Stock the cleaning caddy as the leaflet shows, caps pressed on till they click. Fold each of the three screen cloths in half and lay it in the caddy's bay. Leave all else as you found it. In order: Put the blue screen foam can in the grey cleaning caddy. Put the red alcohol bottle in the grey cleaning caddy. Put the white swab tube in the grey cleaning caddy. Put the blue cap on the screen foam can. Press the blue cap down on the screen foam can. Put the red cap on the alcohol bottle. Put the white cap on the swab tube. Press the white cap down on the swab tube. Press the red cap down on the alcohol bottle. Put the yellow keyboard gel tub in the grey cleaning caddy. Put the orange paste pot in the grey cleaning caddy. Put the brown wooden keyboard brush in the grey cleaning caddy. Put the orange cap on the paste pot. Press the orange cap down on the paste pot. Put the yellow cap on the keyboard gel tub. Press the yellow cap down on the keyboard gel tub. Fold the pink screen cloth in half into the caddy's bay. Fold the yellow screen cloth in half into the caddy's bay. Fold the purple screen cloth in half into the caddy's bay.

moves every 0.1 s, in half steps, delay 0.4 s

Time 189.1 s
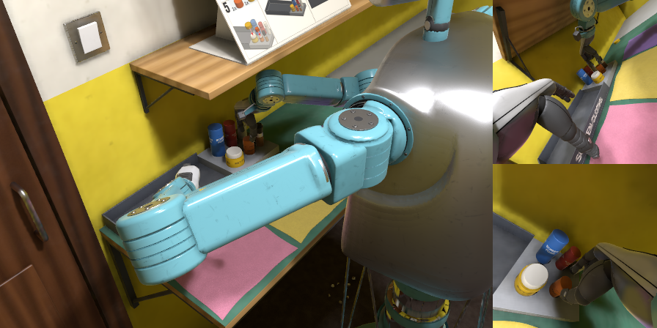C537 R485680526496600506451493587025t515519624i515575625m506544574e569649518 L455675453497593537509537408096t515512623i521394624m504394625e465604351

Rt500504500i500496500
Rt500504500i500496500
Rt500504500i500496500
Rt500504500i500496500
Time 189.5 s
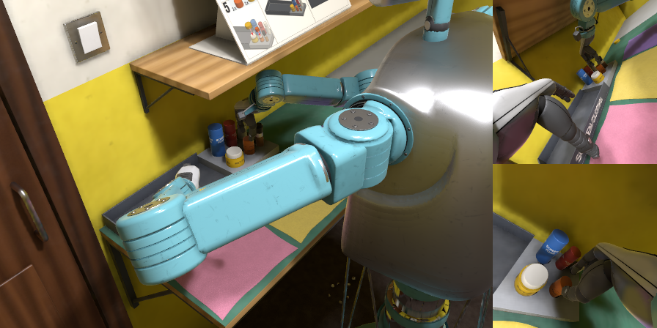C537 R485680526496600506451493587017t515525624i515570625m506544574e569649518 L455675453497593537509537408096t515512623i521394624m504394625e465604351

Rt500504500i500495500
Rt500504500i500495500
Rt500504500i500495500
Rt499504500i500495500
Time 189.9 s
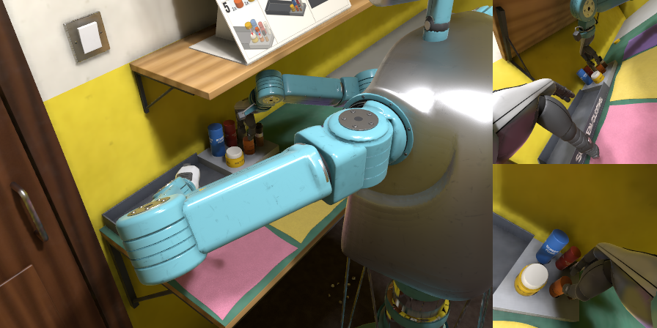C537 R485680526496600506451493587010t515529624i516565625m506544574e569649518 L455675453497593537509537408096t515512623i521394624m504394625e465604351

Rt500504500i501495500
Rt500504500i501495500
Rt500505500i501495500
Rt500504500i500495500
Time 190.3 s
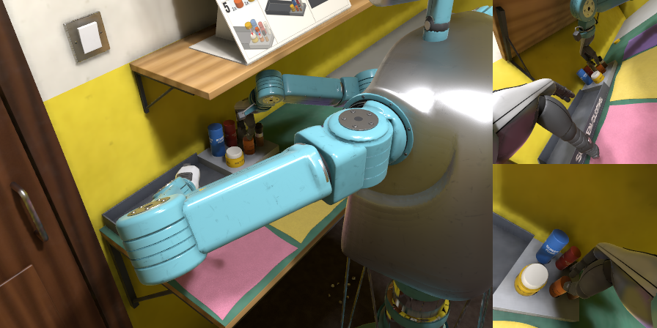C537 R485680526496600506451493587003t516534624i516560626m506544574e569649518 L455675453497593537509537408096t515512623i521394624m504394625e465604351

Rt500505500i500496500
Rt500504499i500495499
Rt501515495i503484494m500500498
Rt502519492i504480491m500500497
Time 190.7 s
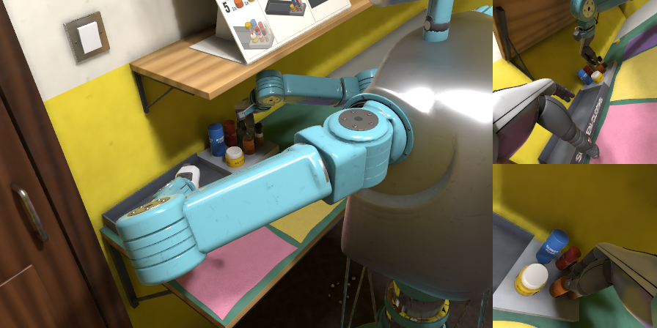C537 R485680526496600506451493587000t515539624i517554626m506544574e569649518 L455675453497593537509537408096t515512623i521394624m504394625e465604351

Rt501511496i502489496m500500497
Rt500504499i500496499m500500497
Rt501503499i501497499m500500497
R500502500m500500497
R500504500t501503498m500500497
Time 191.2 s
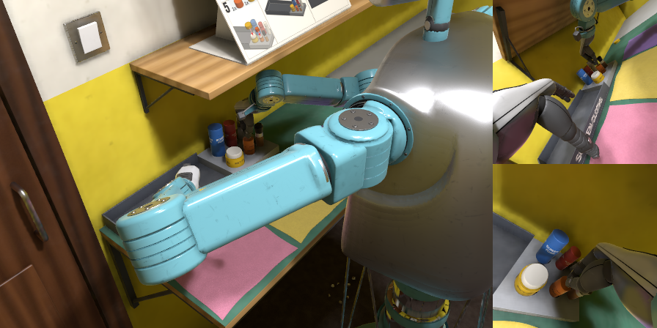C537 R485680526496600506451493587000t515542624i517551625m506544572e569649518 L455675453497593537509537408096t515512623i521394624m504394625e465604351

R500508502m500500499
R500510502
R502510502
R502510500t501508497i502491497m500500501
R500514500t502520491i504479490
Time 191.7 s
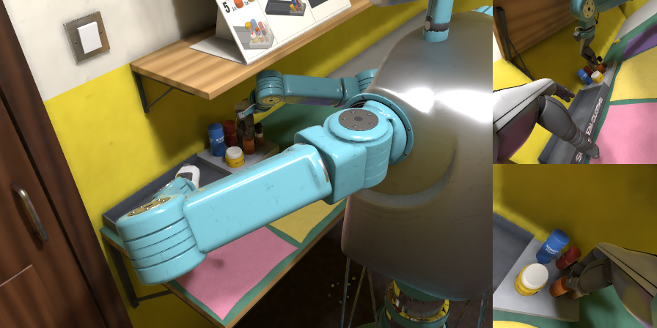C537 R485680527496600506451493587000t515541624i517552626m506544568e570649518 L455675453497593537509537408096t515512623i521394624m504394625e465604351

R500516502t504531483i506468481m500500499
R502518502t504531483i506468480m500500497
R502522504
R502524502t507530484i507469481m500500497
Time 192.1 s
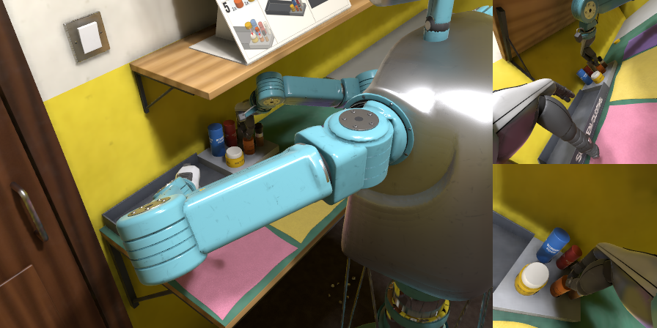C537 R485681527496600506451493587000t515541623i517552626m506544568e570649517 L456675453497593537509537408096t515512623i521394624m504394625e465604351

R504526502m500501497
R504526502t509529485
R504528502
Rt510521490i504482489
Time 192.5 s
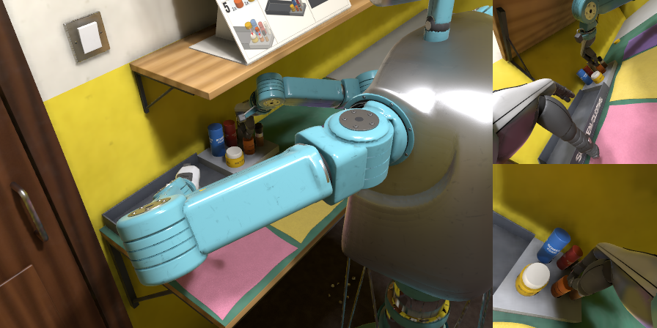C537 R485681527495600506451492587000t511544622i517549625m506544566e570650517 L456675453496593537509537408096t515512623i521394624m504394625e465604351

Rt509518492i502487492
Rt509517492i502489493
Rt508504500i500502501m500499500
Rt507500502i499506503m500498502
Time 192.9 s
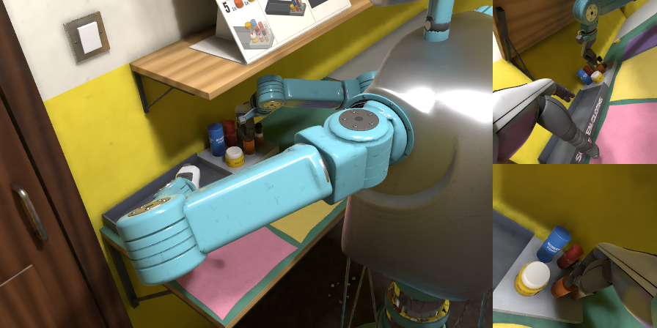C537 R485683527495600506451492587000t509555617i520533617m506545563e570650517 L456675453497593537509537408096t515512623i521394624m504394625e465604351

R502514498m500498503
R502508498t510518491i503488492m500499501
R502502498m500499500
R502492498t510519490i503486491m500499499
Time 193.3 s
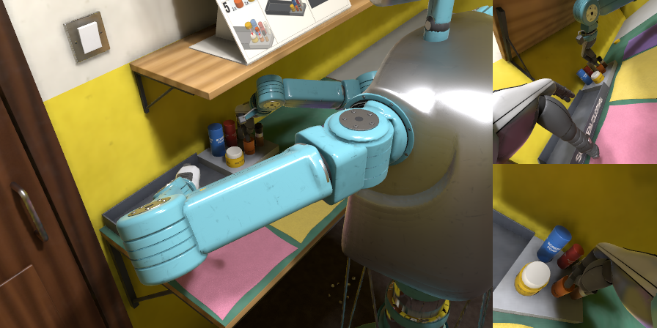C537 R485683527495600506451493587000t509556617i520532617m506546563e570650517 L456675453497593537509537408096t515512623i521394624m504394625e465604351

R502484498m500499499
R500480498t507487506i497517507m500498503
R500488500i497517507m500498506
R500496500m500498507
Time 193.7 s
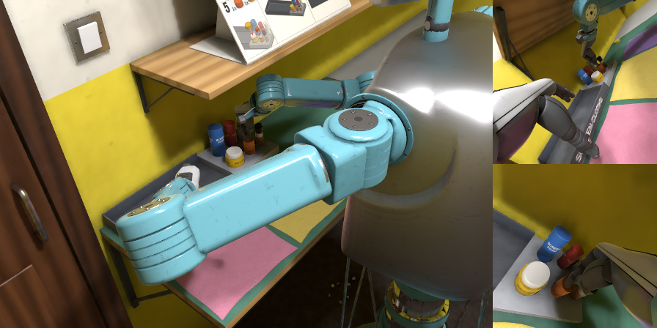C537 R485683527496600506451493587000t508556618i520534618m506546564e570650517 L455675453497593537509537408096t515512623i521394624m504394625e465604351

Rt511525486i505479486m500499503
Rt511526486m500500498
Ri504481487
R502500500t509518490i503489492m500500498e501496506
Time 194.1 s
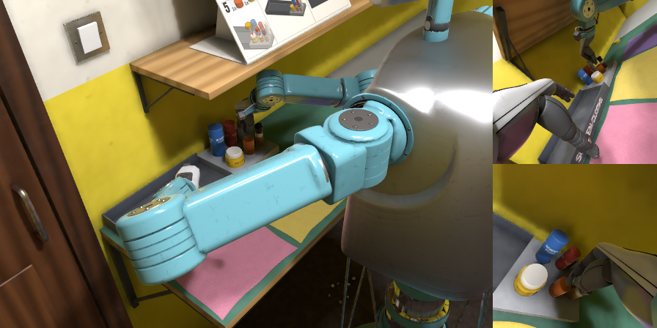C537 R485680527496600506451493587000t508550621i519540621m506544567e570649517 L455675453497593537509537408096t515512623i521394624m504394625e465604351

R506500495t508509495i501497498m500499500
R513500491t507494501i499512505m500500502
R524500479t504478505i498524508m500498505
R535500474t504482505
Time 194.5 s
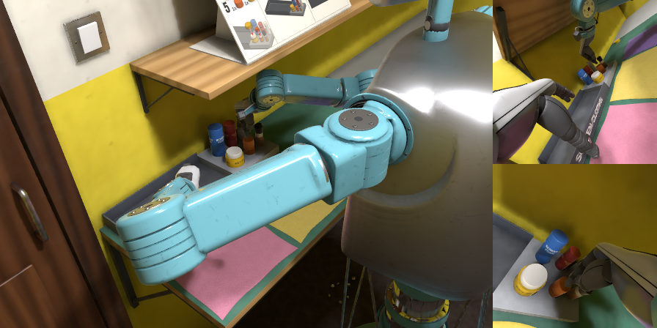C537 R485680527496600506451493587000t508555619i520534618m506545568e570649517 L455675453497593537509537408096t515512623i521394624m504394625e465604351

R548498477t503479505i499525507m500499504
R559500486498502502500t505488503i499515504m500500503
R567500503496506504500t503489501i499510501m500500502
R571500522495508507500t502497500i499503499e565516527
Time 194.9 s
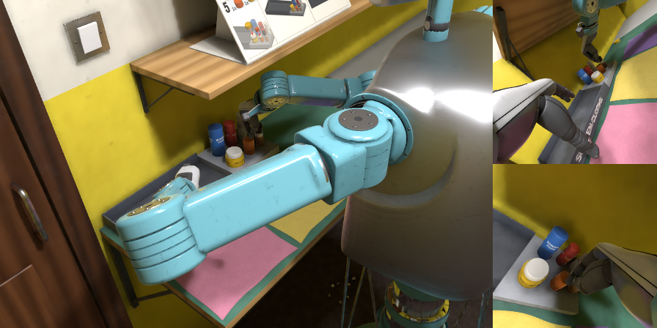C537 R489680524496600506451493587000t508548619i519543621m506544571e571650518 L455675453497593537509537408096t515512623i521394624m504394625e465604351

R573500540493510507500t501493500i498506499e574510532
R574502550493512507500t501498500i499502499e580506532
R569504559495512507500t501493501i499507500e581502527
R562506566497512506500t501496501i499504500e577496526
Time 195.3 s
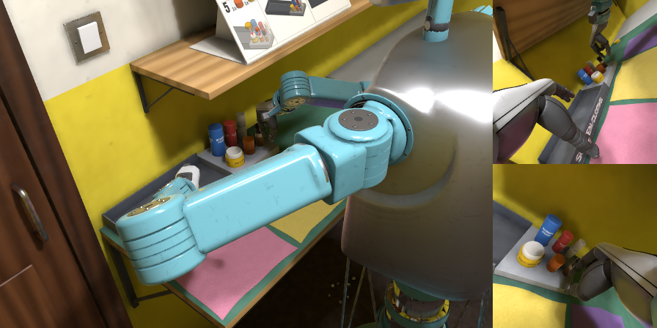C537 R502679522494600505453493588009t513530624i517564627m506544574e581655520 L455675453497593537509537408096t515512623i521394624m504394625e465604351

R556506572497514506500t500492500i499509500e571492522
R552508575499514506500t500498500i499503500e567488521
R549508577499514506500t500493500i499507500
R549508579498514504500t501498500i500502500
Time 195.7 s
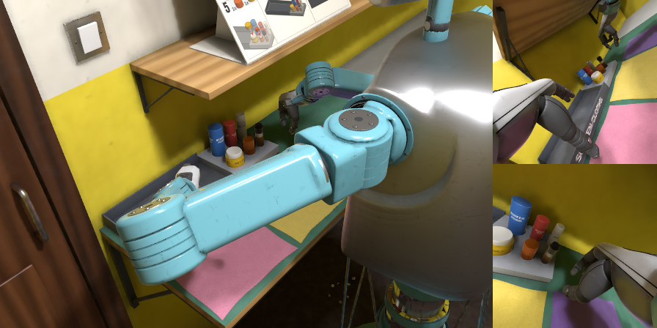C537 R516680533488599501461494592016t515525624i516569626m506544574e597656526 L456675453497593537509537408096t515512623i521394624m504394625e465604351

R549508579498514504500t501492500i500507500
R549508579501514506500t500498500i500502500
R549508577499514506500t500493500i500506500
R549508577498514504500t500498500i500502500e546474513
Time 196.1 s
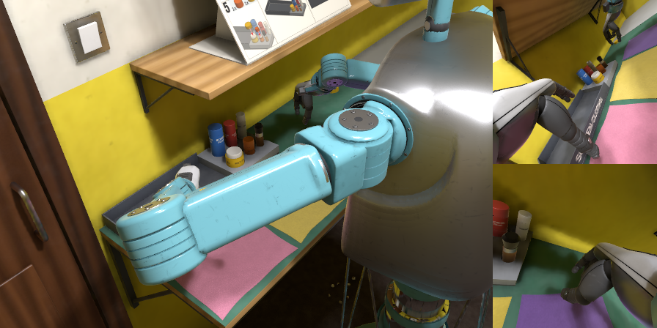C537 R527681549484599501471494595025t515519624i515575626m506544574e612654531 L455675453497593537509537408096t515512623i521394624m504394625e465604351

R547508577498514504500t500493500i500506500
R547508577501514506500t500498500i500501500
R547508577501512506500t500493500i500506500
R542508576500512504500t500498500i500502500
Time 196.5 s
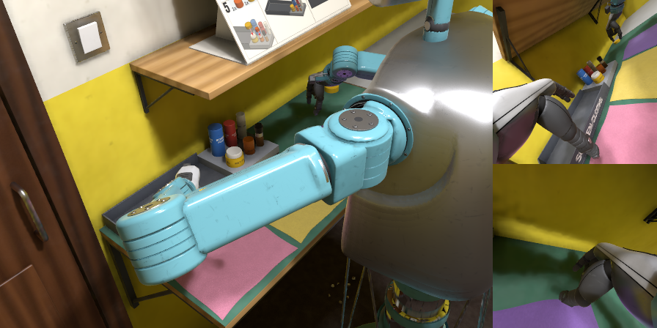C537 R537683565480598501481495598033t515514624i515580626m506544574e623650533 L455675453497593537509537408096t515512623i521394624m504394625e465604351

R536508573498510504500t500493500i500507500
R532508571500510502500t500489500i500511500
R527508567500508502500t500484500i500512500
R521508566500506502500t500484499i500514498
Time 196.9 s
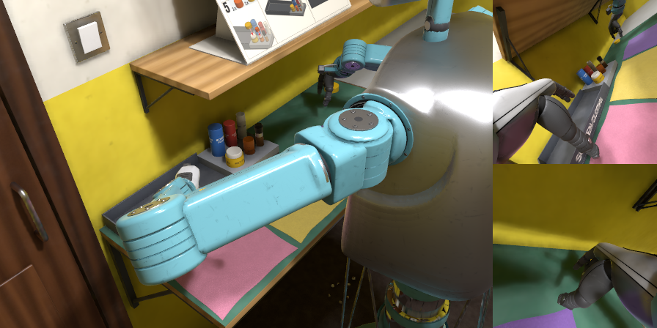C537 R547684582477597503490494599041t515509624i515585626m506544574e631646535 L455675453497593537509537408096t515512623i521394624m504394625e465604351

R519508566500506502500i500510498e487490511
R517510565500506500500e483490512
R519508564502506500500
R517508563502506502500
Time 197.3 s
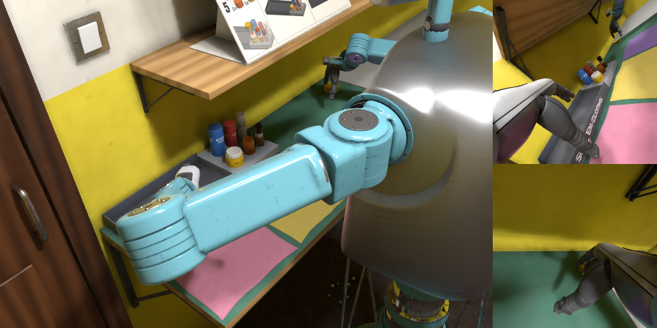C537 R554686596475597504497495600060t515495625i515597626m506544574e632643536 L455675453497593537509537408096t515512623i521394624m504394625e465604351

R516508559500506502500
R516506551500504500500
R512504535502504500500
R506502521
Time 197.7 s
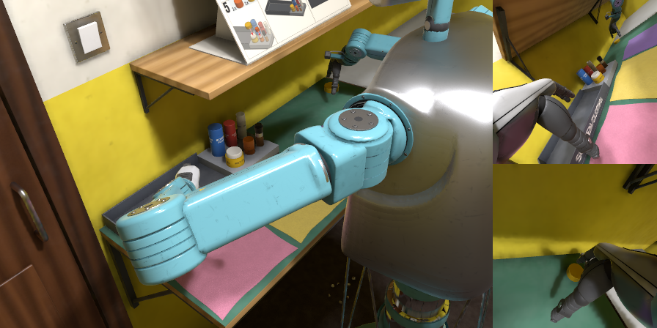C537 R558688610475597505501495600071t515488623i515606624m506544574e629641538 L455675453497593537509537408096t515512623i521394624m504394625e465604351

R503502512
hold
R500500500
hold
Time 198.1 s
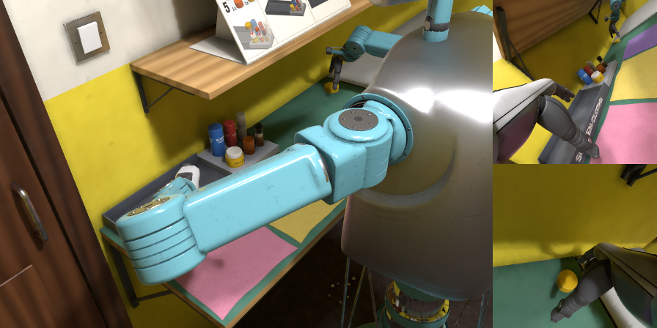C537 R560689619474596506504495600071t515488623i515606624m506544574e624641540 L455675453497593537509537408096t515512623i521394624m504394625e465604351

hold
Ri501500500
Ri502500500m500501511
Ri504500500m499509532
Ri505502500m498537548
Rm498559539
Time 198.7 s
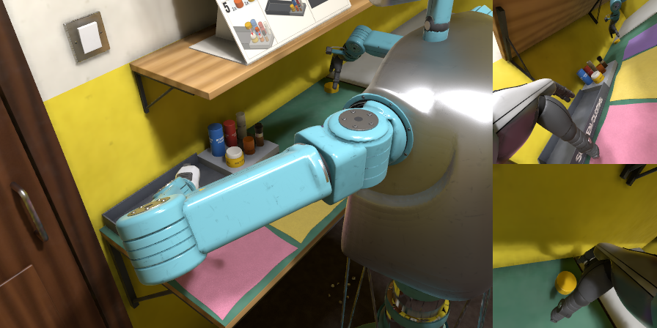C537 R561689620474596507504494600071t515488623i515606624m506544574e623641540 L455675453497593537509537408096t515512623i521394624m504394625e465604351

Rm499554520
hold
Rm500512499
hold
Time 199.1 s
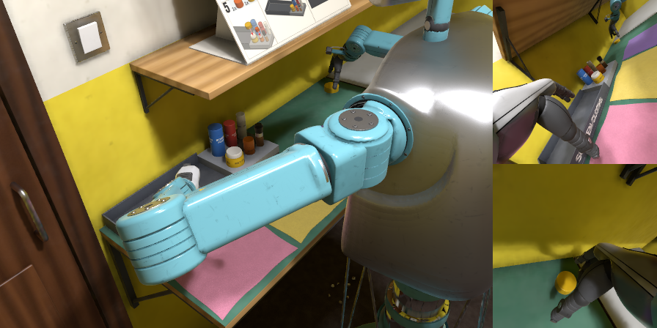C537 R561689620474596507504494600079t515488623i519603625m505561616e624641540 L455675453497593537509537408096t515512623i521394624m504394625e465604351

Rt500501500i500499500m500500499
R498504504498500500500m500499500
R499508508t500504501i500498501m500497500
R499510510498500500500t500505502m500499501
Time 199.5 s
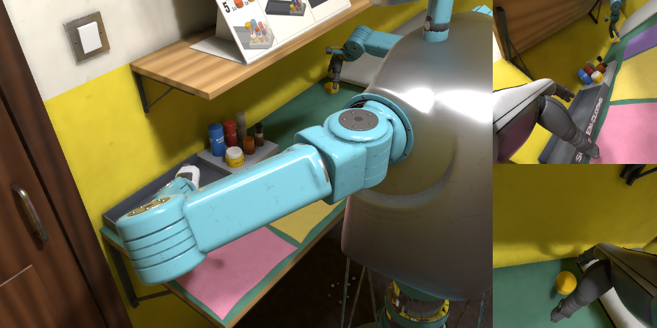C537 R561689620474596507504494600096t515488623i521605624m504605625e624641540 L455675453497593537509537408096t515512623i521394624m504394625e465604351

R497512512498500500500t500511503i500498501m500497501
R496514517498500500500t500505501i501497500m500495500
R498516516498500500500t500504500i501497500m500496500
R499516512t500500499i500500499m500496499
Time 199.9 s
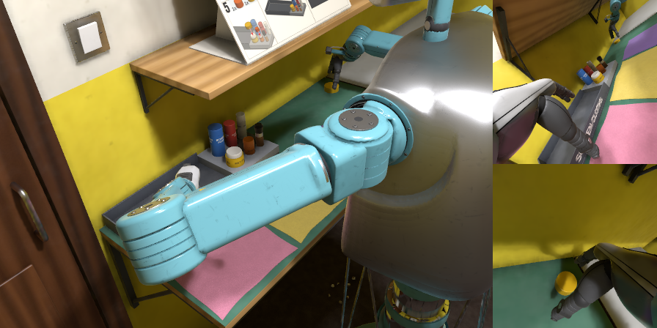C537 R561690621474597506504495600096t515490624i521601626m504604625e622641540 L455675453497593537509537408096t515512623i521394624m504394625e465604351

R501516506t500501499i500500498m500496500
R500516502t500502499i500497498m500495500
R498516500500500500500t500504500m500495500
R500516500t500505500i500499499m500495500
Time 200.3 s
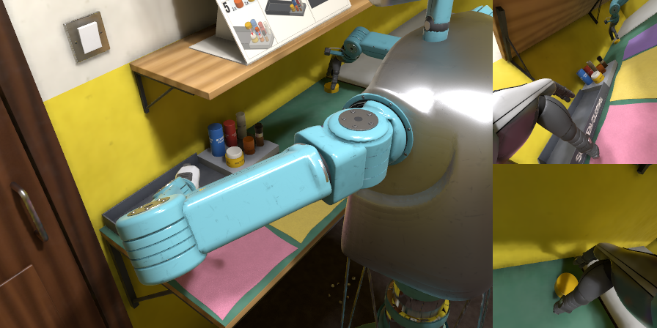C537 R560693624474596504504497600085t515498625i521595627m504600626e618640541 L455675453497593537509537408096t515512623i521394624m504394625e465604351

R500514500t500505500i500496500m500495500
R500512500t500504500m500495500
R500510500t500507500i500494500m500497500
Rt500501500i500499500
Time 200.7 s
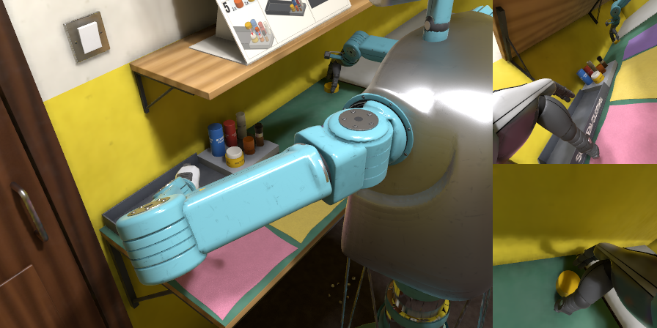C537 R560697625474597504504497600078t515500624i521592625m504594625e616641541 L455675453497593537509537408096t515512623i521394624m504394625e465604351

Rt500507500i500496500m500497500
Rt500498500i500501500m500499500
hold
hold
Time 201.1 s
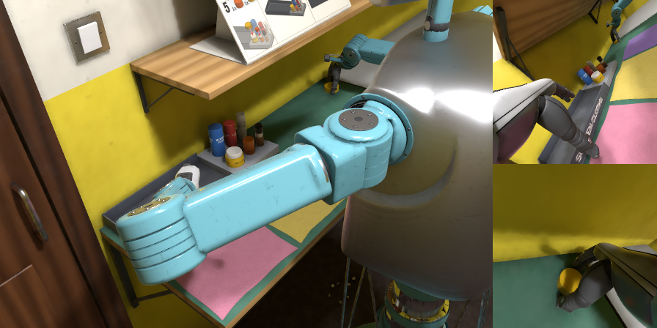C537 R560699625474597504504497600067t515507624i521588625m504589625e615642541 L455675453497593537509537408096t515512623i521394624m504394625e465604351

R502502500
Rt500503500i500498500m500497500
Rt500505500i500496500m500495500
Ri500496500m500495500
Rt500504500i500495500m500495500
Rt500504500i500495500m500495500
Rt500504500i500495500m500495500
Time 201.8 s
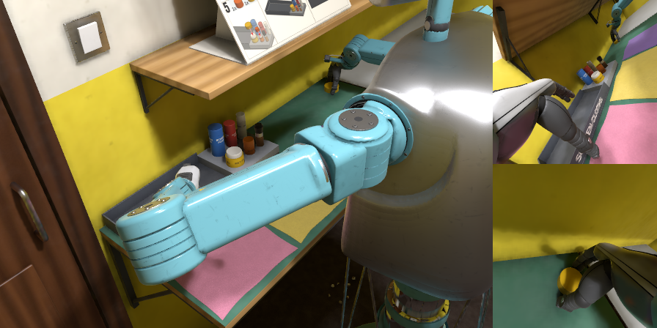C537 R560699625474597504504497600067t515506624i521588625m504588625e615642540 L455675453497593537509537408096t515512623i521394624m504394625e465604351

Rt500504500i500495500m500495500
Rt500504500i500495500m500495500
Rt500504500i500495500m500495500
Rt500499500i500495500m500500499
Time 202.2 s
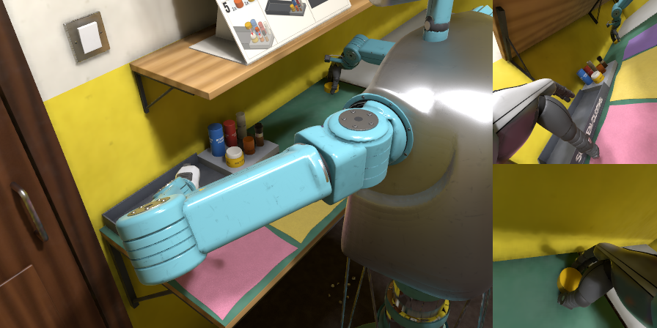C537 R560699625474597504504497600056t515511624i521582625m504581625e615642540 L455675453497593537509537408096t515512623i521394624m504394625e465604351

Rt500503500i500498500m500499500
Rt500508499i500497499m500498499
Rt501513498i500495499m500497499
Rm500497499
Ri500493499m500495499
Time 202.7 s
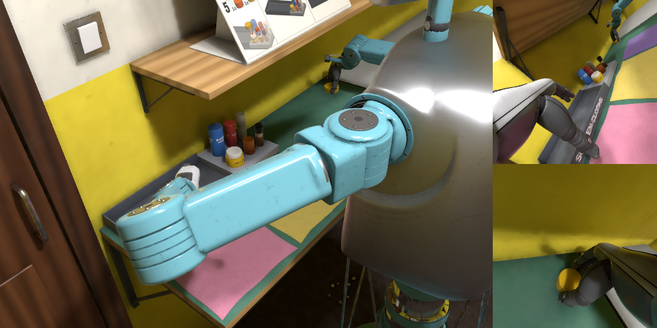C537 R560699625474597504504497600048t515513625i521576626m504576626e615642540 L455675453497593537509537408096t515512623i521394624m504394625e465604351

Ri500492499
Rt500510499
hold
R500498500
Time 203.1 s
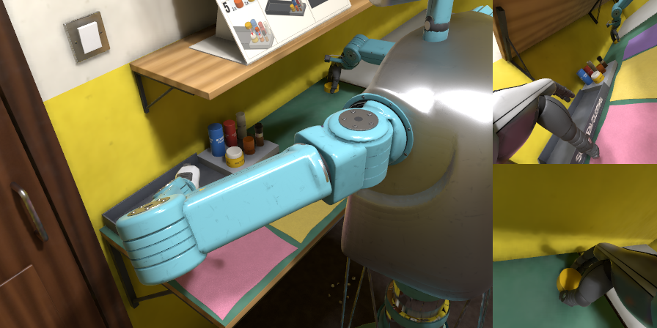C537 R560699625474597504504497600046t515516624i521577625m504577625e615642540 L455675453497593537509537408096t515512623i521394624m504394625e465604351

R500492498
R499486492
R498478482
R494474466
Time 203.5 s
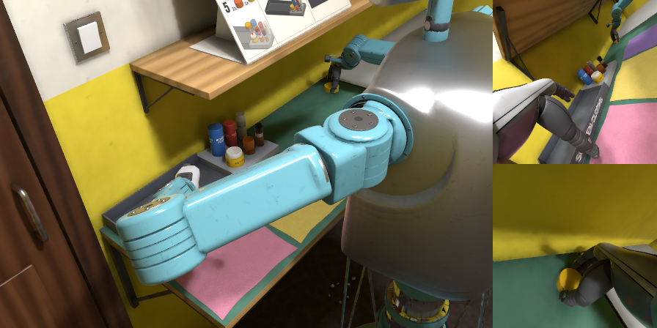C537 R560699625474597504504497600046t515515624i521576625m504576625e615642540 L455675453497593537509537408096t515512623i521394624m504394625e465604351

R489474451
R485476435
R480476424e541502489
R479478416
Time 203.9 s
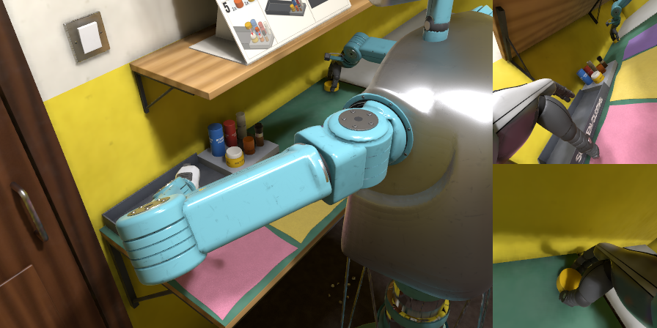C537 R560696623474597504504497600046t515515624i521576625m504576625e618642540 L455675453497593537509537408096t515512623i521394624m504394625e465604351

R479480414
R477482414
R475480414
R473482414498498500500
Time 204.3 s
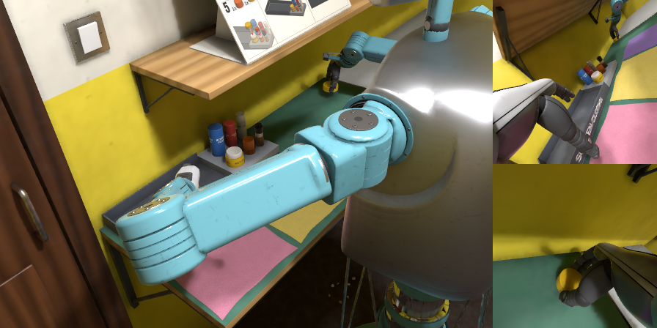C537 R557691610474597504504497600046t515515624i521576625m504576625e626643538 L455675453497593537509537408096t515512623i521394624m504394625e465604351

R469484415498496500500
R463488418498496500500e485514494
R459490420500494500500
R455492422500492500500
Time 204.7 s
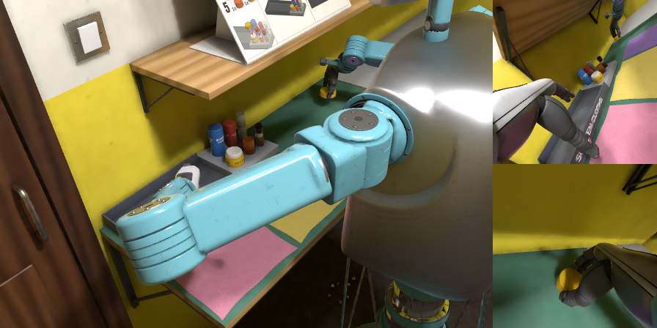C537 R552687592474596504504497600046t515515624i521576625m504576625e631645535 L455675453497593537509537408096t515512623i521394624m504394625e465604351

R455492422498492500500
R453492421498492498500
R453492421500492498500
R455492420500492500500
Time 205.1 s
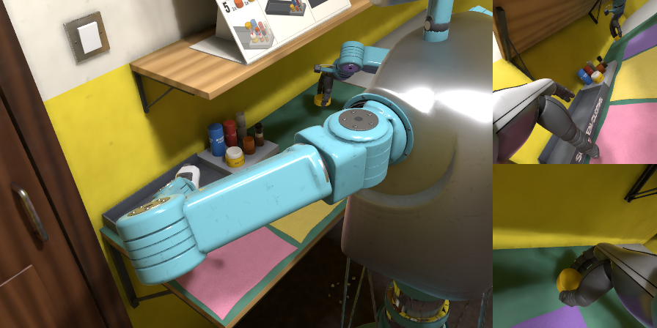C537 R544684575474596503501497600046t515515624i521576625m504576625e628648533 L455675453497593537509537408096t515512623i521394624m504394625e465604351

R455492422500492500500e454518485
R455492422500492500500e450516485
R453492423500492500500e446518482
R451494423498492500500t502511499i499493499e441518476
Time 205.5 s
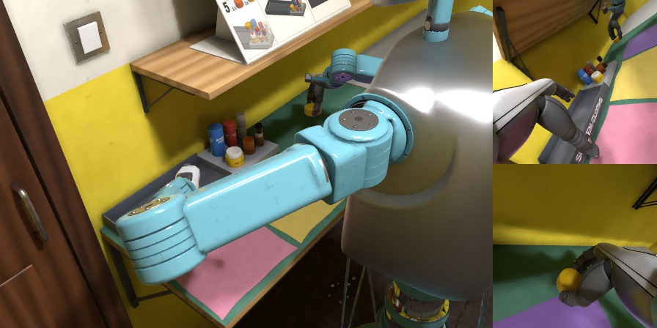C537 R535682558474597502496497600046t515515624i521576625m504576625e620654530 L455675453497593537509537408096t515512623i521394624m504394625e465604351

R446494427498494500500e435514473
R442496430e430512469
R438496432500498500500
R437498436
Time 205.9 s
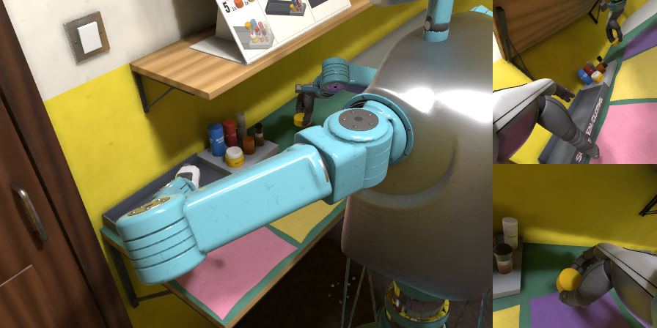C537 R525681542474597501490497599046t515515624i521576625m504576625e609658526 L455675453497593537509537408096t515512623i521394624m504394625e465604351

R435498441
R434498447
R433498455
R432498467t499511499e439482473
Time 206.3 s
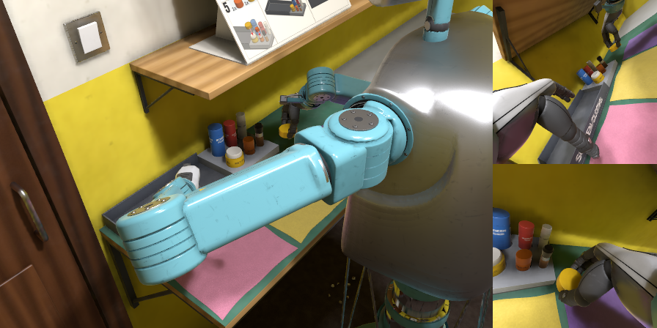C537 R513680527474597499487497599046t516515624i521576625m504576625e595661520 L455675453497593537509537408096t515512623i521394624m504394625e465604351

R431500477e441476478
R434500487
R439500493
R445502498
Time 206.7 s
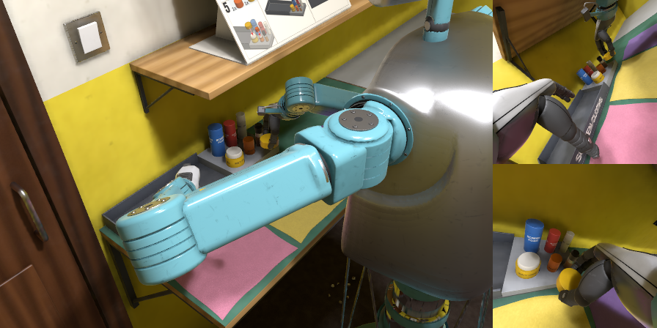C537 R499679516474597499487497599045t516515624i521576625m504576625e580660512 L455675453497593537509537408096t515512623i521394624m504394625e465604351

R452502505e466470502
R463504508e473468513
R473502513e481474514
R483502510e489482509
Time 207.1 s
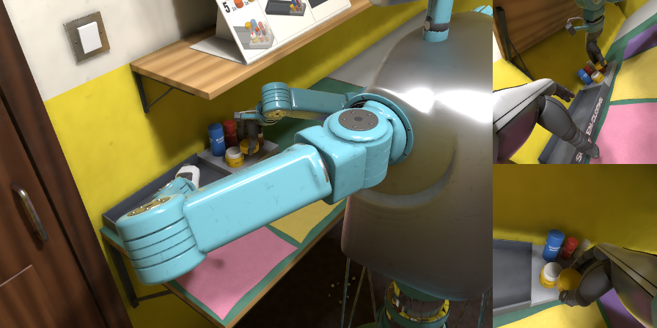C537 R485679512475597499487498599046t515515624i521576625m504576625e568655507 L455675453496593537509537408096t515512623i521394624m504394625e465604351

R489502507e493486509
R492502505e495490507
hold
hold
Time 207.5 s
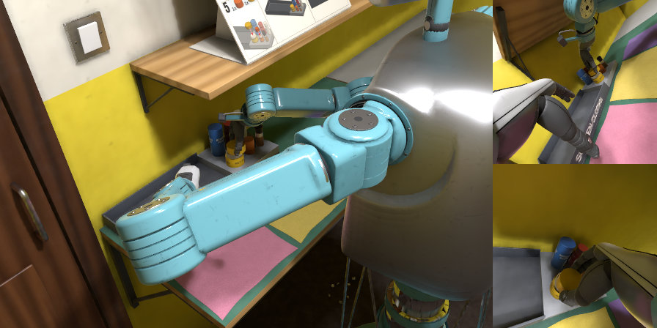C537 R477680514474597499487498599046t515515624i521576625m504576625e562649508 L455675453497593537509537408096t515512623i521394624m504394625e465604351

hold
hold
R500502502e501494508
R500504502e499492512
